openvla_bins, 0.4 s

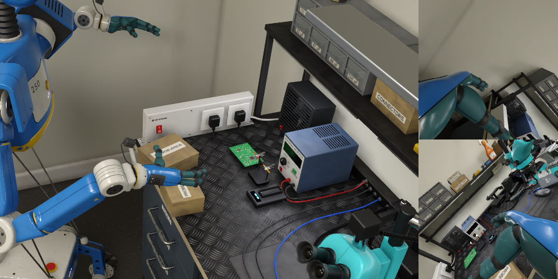R -77 55 1564, 36 -39 85, 87 47 -15, 96, tips 15 -26 115, 21 118 117, 4 119 118. L -223 -375 2041, 77 49 -41, -58 26 -77, 96, tips 15 12 123, 21 -106 124, 4 -106 125. Base. Camera 2008, 9 -79 -60

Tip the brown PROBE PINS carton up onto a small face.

127 130 151 52 102 105 255 128 126 127 128 128 128 128 128 128 128 128 128 128 128 128 255 128 128 128 128 128 128 128 128 128 128 128 128
